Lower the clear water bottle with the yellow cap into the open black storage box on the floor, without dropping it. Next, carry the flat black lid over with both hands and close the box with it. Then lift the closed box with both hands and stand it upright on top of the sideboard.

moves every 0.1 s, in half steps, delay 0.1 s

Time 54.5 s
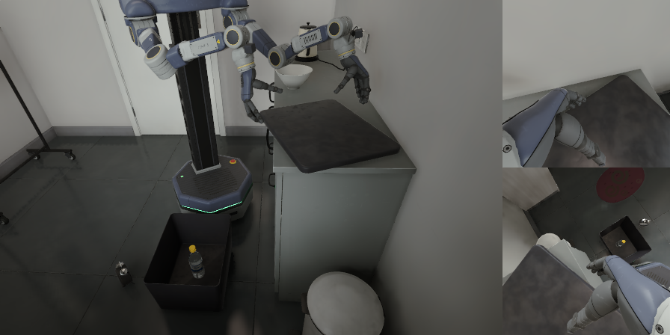C538 R512602463578563502444571459096t515488623i521606624m504606625r487607622l472604602e417571498 L588605484471585455407464493096t515513623i521395624m504393626r487393621l472397603e528582558

R521528507 L528534504503492499500
R509528505 L512532502
R499522502 L502526501
R495512502 L496514502
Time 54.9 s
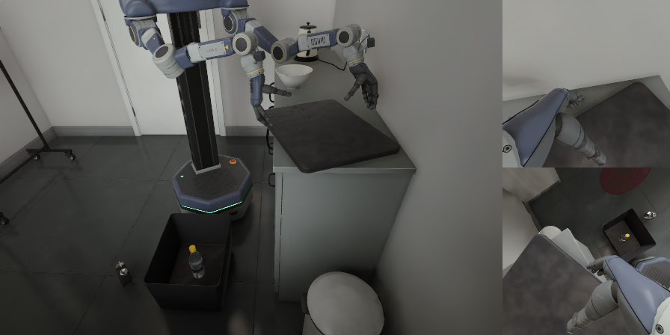C538 R517608465579561504445573460096t515488623i521606624m504606625r487607622l472604602e420573500 L594613484473585455407464488096t515513623i521395624m504393626r487393621l472397603e529581559

hold
hold
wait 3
R495498502 L495496502
hold
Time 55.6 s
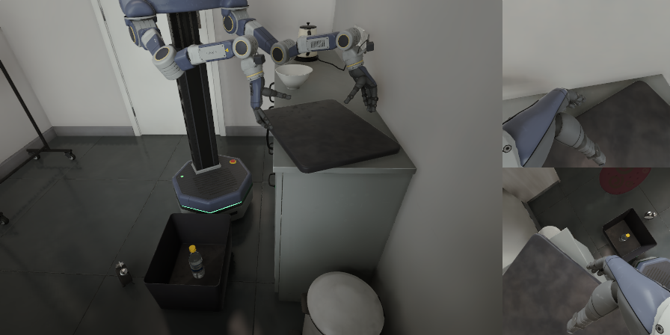C538 R517609465579561504445573460096t515488623i521606624m504606625r487607622l472604602e419573500 L594614484473585455407465488096t515513623i521395624m504393626r487393621l472397603e529582559

L495496502
L495496502500498500500
R497498501
L496498502500500500500
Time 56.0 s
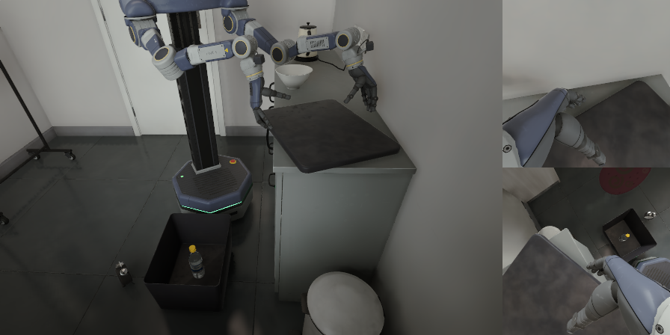C538 R516609465579561504445573460096t515488623i521606624m504606625r487607622l472604602e419573500 L594614484474585455407464487096t515513623i521395624m504393626r487393621l472397603e528582559

hold
hold
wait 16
R502512501 L498512499
R505524498 L498526499
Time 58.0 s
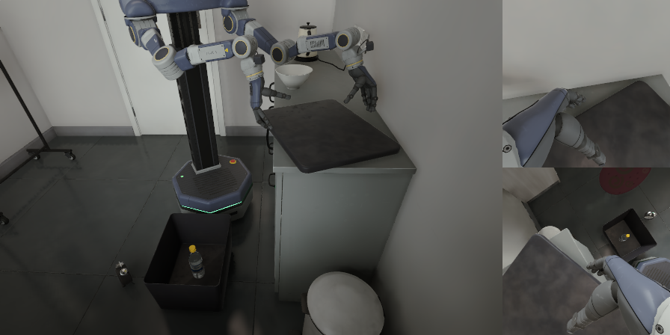C538 R516609464579561504445573460096t515488623i521606624m504606625r487607622l472604602e420574501 L594614484473585455407464487096t515513623i521395624m504393626r487393621l472397603e528582559

R508532498 L497530498
R507532499 L496530500
R503528502 L494528499
R501522503 L493522501
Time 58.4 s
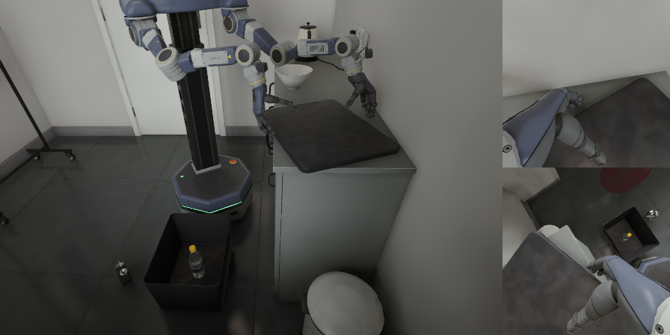C538 R519616464579561504445573460096t515488623i521606624m504606625r487607622l472604602e422576503 L594621484473585455407464487096t515513623i521395624m504393626r487393621l472397603e527585559

R500518504 L493514501
R499512502 L495510502
R497506501
L496500502
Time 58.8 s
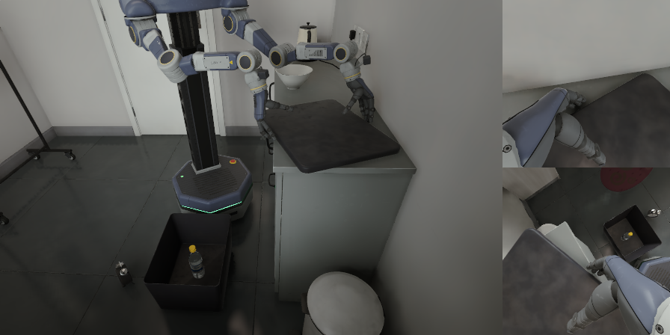C538 R519620464579561504445573460096t515488623i521606624m504606625r487607622l472604602e422577503 L593625483473585455407464487096t515513623i521395624m504393626r487393621l472397603e527586559

hold
hold
L496498502
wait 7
Lr500499501
R501498503 L493498501
R507498504 L487498499
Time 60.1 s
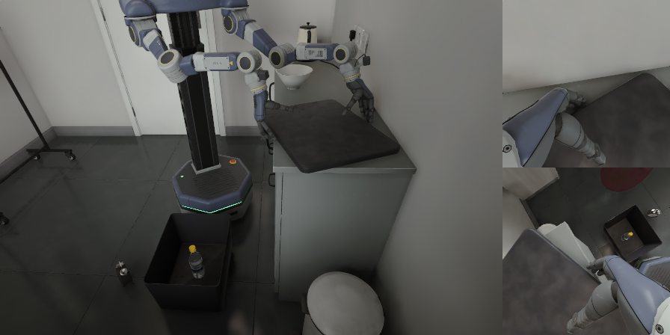C538 R519620464579561504445573460096t515488623i521606624m504606625r487607622l472604602e423577503 L593625483473585455407465487096t515513623i521395624m504393626r487393622l472397603e527586559

R510500506 L485498498
R510500506 L485498498r500501500
R509498505 L485498498
R509498505 L485498498m500501500
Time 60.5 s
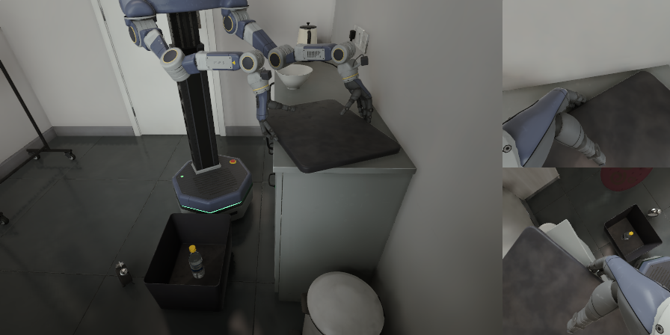C538 R522620465578562504444573460096t515488623i521606624m504607625r487608621l472604602e426576505 L591625483474585455407465487096t515513623i521393624m504392625r488392622l472397603e526588559

R512500507 L485498498
R514500508r501498501 L484498496m500504500r500502500
R514500508i500497501m500496501r501497501 L484498496i500504502
R516502509501498494500 L484498496i500506502m500507501
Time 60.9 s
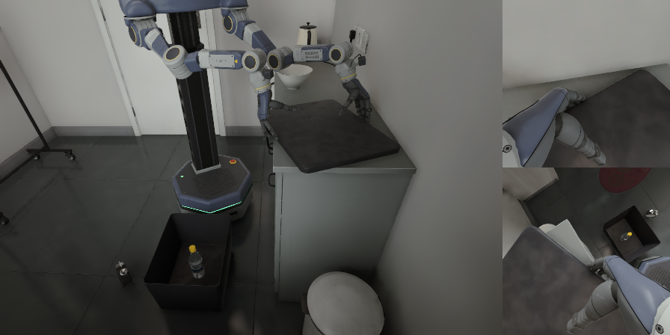C538 R522620465577563503443572460096t515488623i521609623m504610624r486609621l472604602e428574507 L589625483474585455407465487096t515513623i521390622m504389624r487390621l472397603e525590560

R517502510i500495502m500494502r502496501 L483498493i500507503r500504501
Ri500494502m500492502r502495502 Li500508503m500509502r500505501
R517502510i500493503r502494502 L483500493i500509503
Ri499492503m500490503r502494502 Lm500511502r500506501l499498499
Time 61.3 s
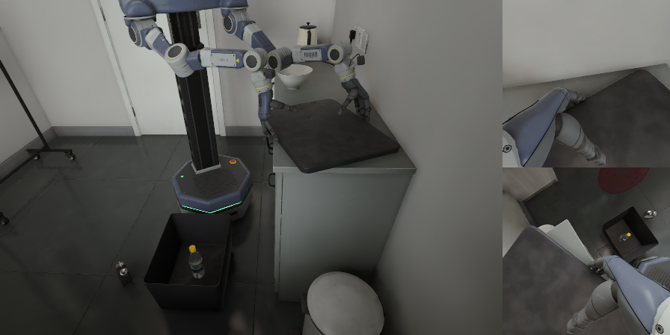C538 R522620464576565503442571460096t515488623i521610623m504611624r486609621l472604602e429573507 L589624483475586455407466487096t515512623i521390622m504389624r487390621l472397603e524590560

Ri499492503m500490503r503494502 Li500511504
Ri499491503m500489503r503493502 Li500512504m500512502r500507502
Ri500491503m500489503 Li500513504m500513502r500507502
Ri500491503m500488502 Lm500514502r500508502
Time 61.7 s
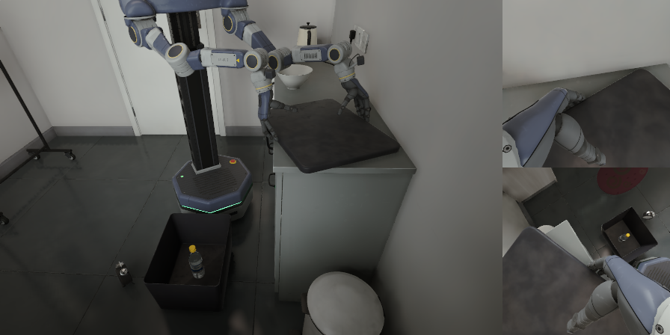C538 R522621464576565502441570460096t515488623i521608623m504609625r487608621l472604602e429573507 L589624483475586455407466486096t515512623i521391623m504390624r487391621l471395602e524590560

Ri500491503r503494502 Li500514504r500508502l500501500
Ri499490503m500488502 Lm500514503
Rm499488503 Li500514505m500515503r501507503
R519498515r501495501 Lr501507503
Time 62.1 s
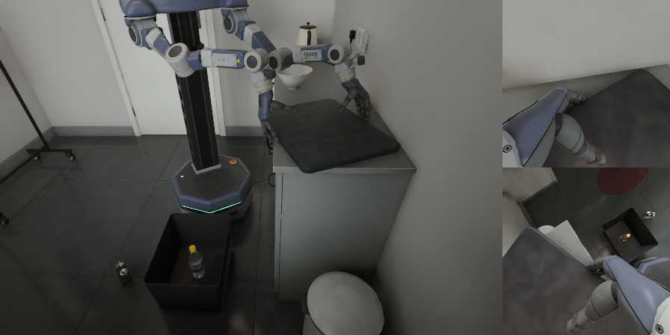C538 R522621464576565502441570460096t515488623i521607624m504608625r488606622l472604602e429573507 L589624483476586455407466486096t515512623i521392623m504391625r487392621l472396602e524590560

Rm499488503 Li500515504m500515502
Rm499487502 Li500515504m500516502
Ri499491503r501496501 Li500515504r500507502
Li500515504
Ri499490503 Li500516504m500516502r500507501
Rm500487502r501497501
hold
Lm500516502
Rm500487502r500498500
Ri500491503 Lm500516501
hold
Rm500486503r500499500 Lm501517501r501505501
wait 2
Rm500486502
Li499515503m500516501r500504501
Rm500485502r500499501
hold
Ri500491503r500500501 Li499516504r499504501
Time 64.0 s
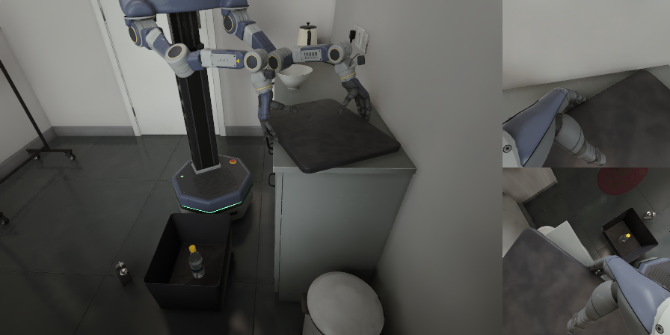C538 R522621464576565502441570460096t515488623i521606624m504607625r488606622l472604602e429574507 L590624483476586455407467486096t515512623i521394624m504393625r487394622l472396602e525590560

hold
Lr500503501
Rr500501500 Li499515504m500517502r500503501
hold
Lr500503501
hold
Rm500485502r500502499 Li500515504
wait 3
R521486516 L478490490
R518472517m500484502r500502500 L476476489m500518502
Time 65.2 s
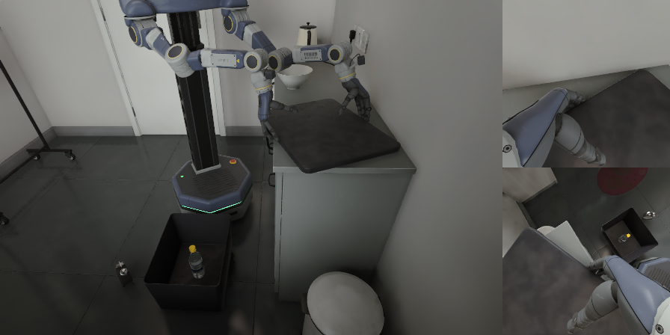C538 R522621464576565502441570460096t515488623i521606624m504607625r488606622l472604602e429573507 L590624483476586455407467486096t515512623i521393624m504393625r487393622l472396602e525590560

R513456517 L474464490r501503501
R505448516r500499500 L464458491
R485452519501498489500 L443460486497506505500
R464460519501500489500 L424470480497508505500
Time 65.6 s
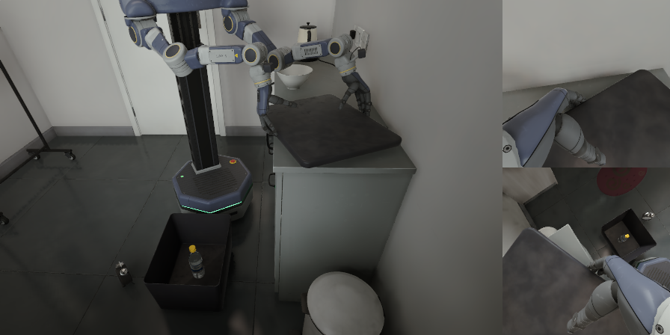C538 R520613464576565502441570461096t515488623i521606624m504608625r488608621l472604602e424573503 L587616483476586455407467486096t515512623i521394624m504393625r488394622l472396602e524590559

R447476516503500490500 L410484477499510506500m501518501r500502500
R439486514503500490500m501482502e427532470 L401494476500510504500
R438492516501500489500i500490503e424534475 L397500479500510504500
R437494517501500489500e431538484 L397500479499510506500
